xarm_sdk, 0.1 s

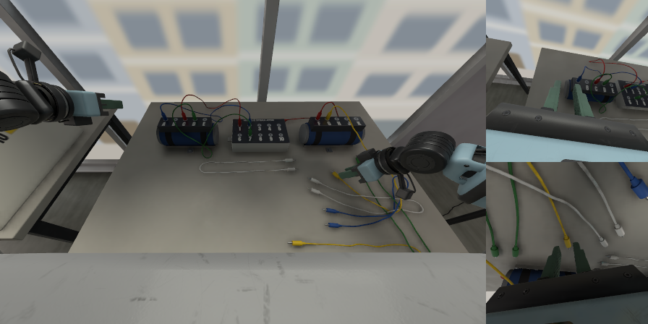R 473 -345 846, 33 21 -92, -54 84 0, 25. L 563 350 1045, 81 -8 -58, -9 -100 0, 25. Base. Head 0 54. Camera 185 0 1304, 59 0 -81, 0 -100 0
right.set_servo_cartesian([472.7, -345.3, 846.0, -179.8, 23.2, -146.9])
right.set_gripper_position(190)
left.set_servo_cartesian([563.1, 349.8, 1045.3, 179.5, -54.4, -5.0])
left.set_gripper_position(189)
base.move(0.0, 0.0, 0.0)
head.move(0.0, 54.1)

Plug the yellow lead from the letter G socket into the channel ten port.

right.set_servo_cartesian([478.6, -339.9, 825.5, -180.0, 29.8, -147.2])
left.set_servo_cartesian([563.2, 349.8, 1045.3, 179.5, -54.4, -5.0])
base.move(0.0, -0.1, 0.0)
